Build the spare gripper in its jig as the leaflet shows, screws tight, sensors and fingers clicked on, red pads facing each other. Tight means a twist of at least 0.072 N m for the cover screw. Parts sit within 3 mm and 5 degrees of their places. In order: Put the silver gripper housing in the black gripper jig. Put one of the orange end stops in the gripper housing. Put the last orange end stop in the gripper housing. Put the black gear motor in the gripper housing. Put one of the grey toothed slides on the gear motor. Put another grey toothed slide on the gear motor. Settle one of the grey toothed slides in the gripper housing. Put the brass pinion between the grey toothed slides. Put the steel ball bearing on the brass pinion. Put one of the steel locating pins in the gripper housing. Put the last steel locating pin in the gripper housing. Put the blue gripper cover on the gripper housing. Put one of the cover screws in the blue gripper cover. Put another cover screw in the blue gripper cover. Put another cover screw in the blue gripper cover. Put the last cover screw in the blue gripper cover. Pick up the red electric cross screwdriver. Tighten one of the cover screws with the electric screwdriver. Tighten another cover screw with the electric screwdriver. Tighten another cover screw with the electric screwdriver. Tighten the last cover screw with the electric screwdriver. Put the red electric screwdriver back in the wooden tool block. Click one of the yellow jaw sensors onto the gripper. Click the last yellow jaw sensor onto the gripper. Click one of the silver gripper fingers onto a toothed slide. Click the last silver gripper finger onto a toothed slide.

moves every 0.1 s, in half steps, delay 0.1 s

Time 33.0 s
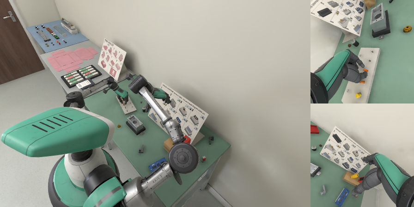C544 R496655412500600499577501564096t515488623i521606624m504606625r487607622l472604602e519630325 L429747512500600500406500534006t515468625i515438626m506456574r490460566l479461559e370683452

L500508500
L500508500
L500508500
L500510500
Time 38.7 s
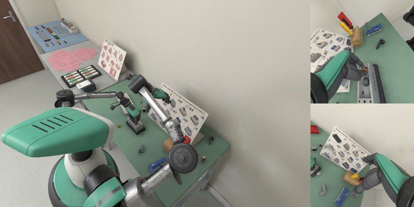C544 R496655412500600499577501564096t515488623i521606624m504606625r487607622l472604602e519630325 L459734449507600494419509557000t515462624i516443626m507456565r490459559l479459553e358676448

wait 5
L500502498
L500504498
L500504500
L500504500
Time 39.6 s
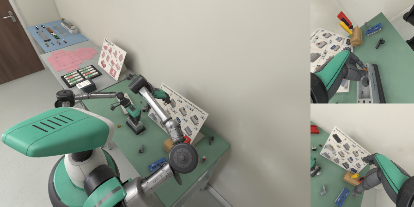C544 R496655412500600499577501564096t515488623i521606624m504606625r487607622l472604602e519630325 L459734448507600494419509557000t515462624i516443626m507456565r490459559l479459553e358676448

L500504500
hold
hold
L500500498
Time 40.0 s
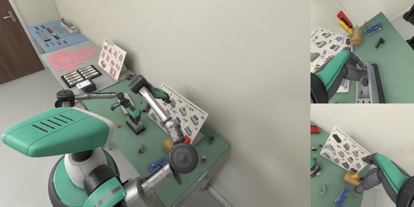C544 R496655412500600499577501564096t515488623i521606624m504606625r487607622l472604602e519630325 L459735449507600494419509557000t515462624i516443626m507456565r490459559l479459553e358676448

hold
hold
L500502500
L500506500
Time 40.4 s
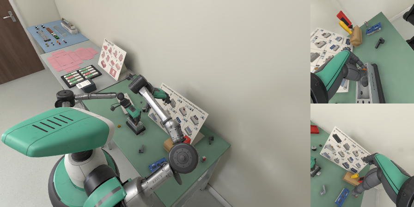C544 R496655412500600499577501564096t515488623i521606624m504606625r487607622l472604602e519630325 L459735448507600494419509557000t515462624i516443626m507456565r490459559l479459553e358676448

hold
L500500500
hold
hold
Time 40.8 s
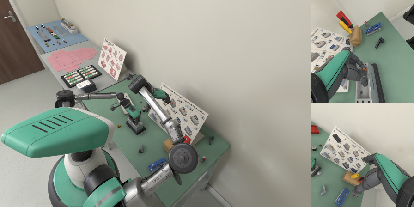C544 R496655412500600499577501564096t515488623i521606624m504606625r487607622l472604602e519630325 L459736448507600494419509557000t515462624i516443626m507456565r490459559l479459553e358676448

hold
Li501508498r499499499
hold
Lt501497499i501504498
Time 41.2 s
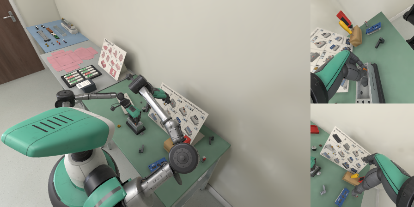C544 R496655412500600499577501564096t515488623i521606624m504606625r487607622l472604602e519630325 L459736448507600494419509557000t515462624i516443626m507456565r490459558l479459553e358676448

Lt500499500i500500499r501501500
Lt500501500i500499500
Lt500502500i500498500
Lt500503500i500498500
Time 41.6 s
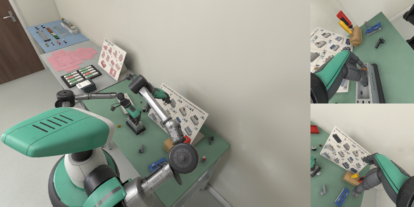C544 R496655412500600499577501564096t515488623i521606624m504606625r487607622l472604602e519630325 L459736448507600494419509557000t515463624i516441626m507456565r491459559l479459553e358676448

Lt500504500i500498500
Lt500505500i499497500
Lt500506500
hold
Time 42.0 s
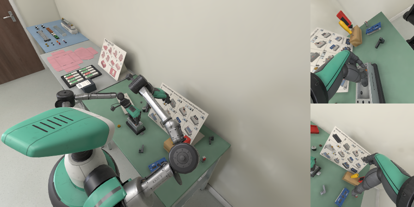C544 R496655412500600499577501564096t515488623i521606624m504606625r487607622l472604602e519630325 L459736448507600494419509557003t515466624i516439626m507456565r491459559l479459553e358676448

Lt500504501
L498490500
L498470500
L494458514502498500500t500499500m500500502r500500502l500500502
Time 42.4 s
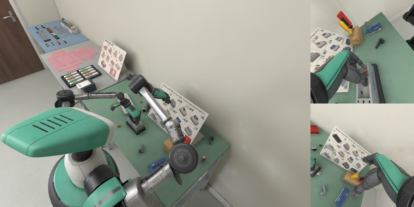C544 R496655412500600499577501564096t515488623i521606624m504606625r487607622l472604602e519630325 L459733449507600494419509557008t515470624i515438626m507456565r491459559l479459553e357676448

L478462544502490502500r500502503l500502503
L463478576500484502500m500502504r499500505
L453496598500480502500m500502504r499500504l500502503
L447510609502478504500m500502504r499499503l500500502
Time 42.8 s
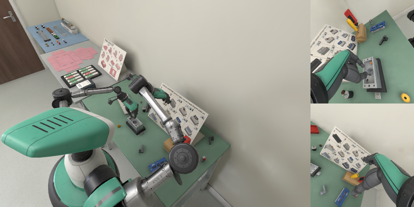C544 R496655412500600499577501564096t515488623i521606624m504606625r487607622l472604602e519630325 L454728460506600496414508551006t515469624i515438626m507457568r490460563l479461556e355672447

L445514611502476504500m500500502r500500502
L445514611502476504500m500500502r500500502l501500502
L447514611502478504500m500499502
L447514611502478504500
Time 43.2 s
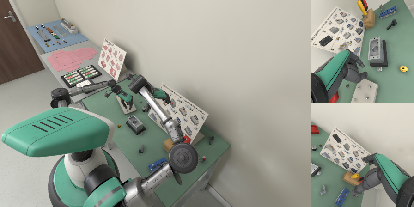C544 R496655412500600499577501564096t515488623i521606624m504606625r487607622l472604602e519630325 L441731487504600497406505533006t515469624i515438626m507458572r490460566l479461559e354672447

L447514609504476504500
L449512605504478504500m499499501
L453510596502480504500
L461512582502482502500m500499501
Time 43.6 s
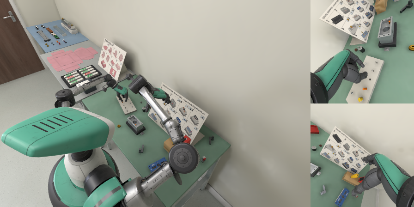C544 R496655412500600499577501564096t515488623i521606624m504606625r487607622l472604602e519630325 L430734510502600499402503517006t515469624i515438626m506457573r490460566l479462559e360677449

L471516566504486502500e536512514
L478522544504490504500
L490526522
L498524508
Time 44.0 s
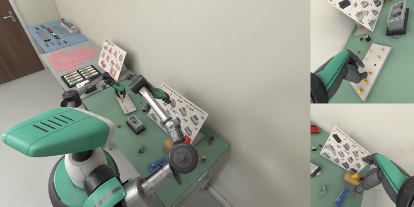C544 R496655412500600499577501564096t515488623i521606624m504606625r487607622l472604602e519630325 L425738520501600500400501510006t515469624i515438626m507457574r490460566l479462559e366679451

hold
L500502500
L500500498500500500500
hold
L500504500
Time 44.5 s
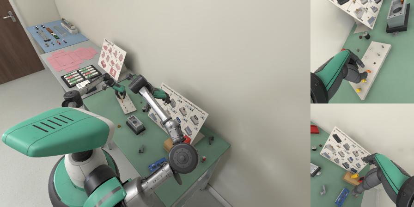C544 R496655412500600499577501564096t515488623i521606624m504606625r487607622l472604602e519630325 L425740521501600500400501510006t515469624i515438626m507457574r490460566l479462559e367680452

L500512500
L502520500
L502524500
L500522500500500502500
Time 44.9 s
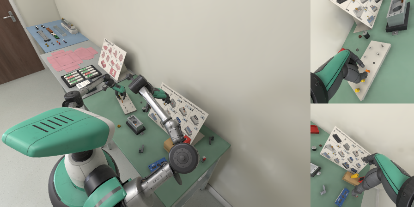C544 R496655412500600499577501564096t515488623i521606624m504606625r487607622l472604602e519630325 L425743521501600500400501510006t515469624i515438626m507457574r490460566l479462559e368681452

L500516500
L500510500
L500506498
hold
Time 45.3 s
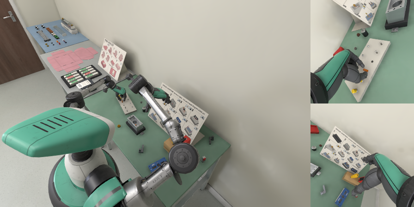C544 R496655412500600499577501564096t515488623i521606624m504606625r487607622l472604602e519630325 L425747521500600500400500510006t515469624i515438626m507457574r490460566l479462559e369683452

L500498500
Lt500496500i501506500
hold
Lt500496500i501506500
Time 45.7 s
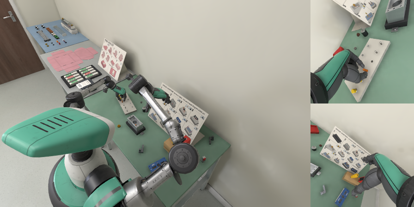C544 R496655412500600499577501564096t515488623i521606624m504606625r487607622l472604602e519630325 L425747521500600500400500510005t515468624i515439626m507457574r490460566l479462559e369683452

Lt500496500i501506500
Lt500496500i501506499
Lt500499499i500504498
Lt501494498i501507497m500500498r500500498l500499499
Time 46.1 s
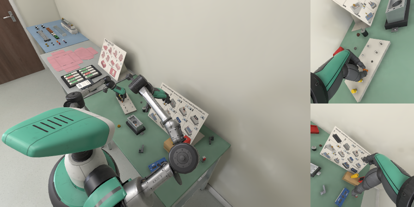C544 R496655412500600499577501564096t515488623i521606624m504606625r487607622l472604602e519630325 L425747521500600500400500510000t515465625i516445626m507457574r490460566l479462559e369683452

Lt501493497m500500497r500500497l500500497
Lt501492498m500500497
Lm500500497r500500497l501500497
Li501507498m500500497r500500497
